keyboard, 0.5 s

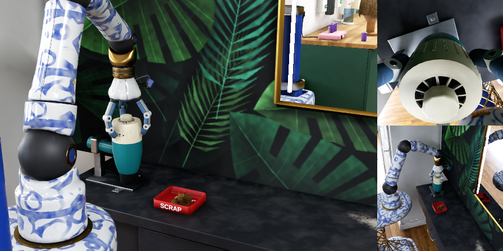R -175 465 1464, 1 100 1, 25 1 -97, 78, tips 0 -47 147, 44 19 147, -37 27 146. Base. Camera 1481, 0 30 95, 100 0 0

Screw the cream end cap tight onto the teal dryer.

> a1 e11 x15 index -5 8 -1 middle -4 -7 -1
